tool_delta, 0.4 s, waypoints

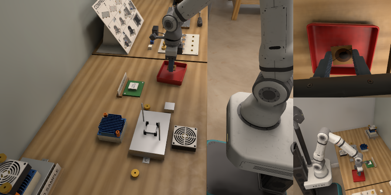R 84 595 792, 0 100 1, 21 -1 98, 39. Camera 650, -4 71 70, 100 6 0

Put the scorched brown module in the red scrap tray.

R500500534500500500496
